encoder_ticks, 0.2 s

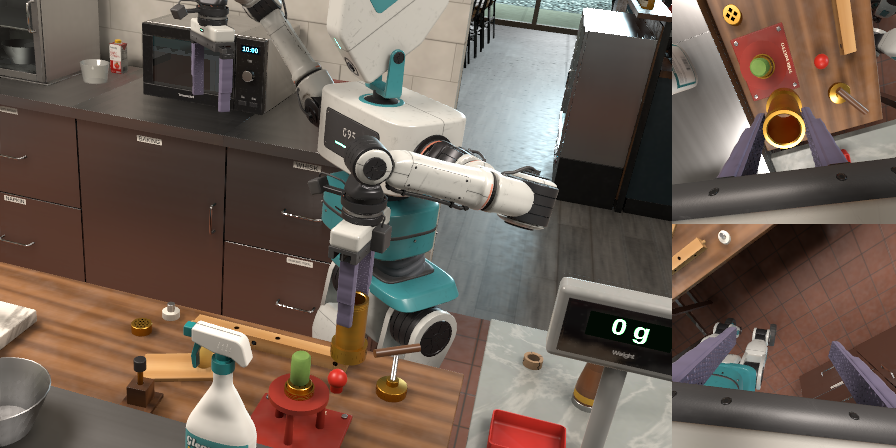R joints -20 139 53 96 139 -103 43, 366 -246 404, 0 0 -100, 0 -100 0, 128. L joints 127 68 -111 88 -77 105 140, 437 450 253, -1 0 -100, -86 -52 1, 48. Torso joints 393. Camera 1077 1268 885, -53 -73 -42, -83 55 9
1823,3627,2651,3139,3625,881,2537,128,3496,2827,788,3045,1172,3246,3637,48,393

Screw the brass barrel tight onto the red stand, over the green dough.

1824,3625,2651,3141,3626,881,2538,128,3474,2721,783,2953,1200,3218,3794,38,394
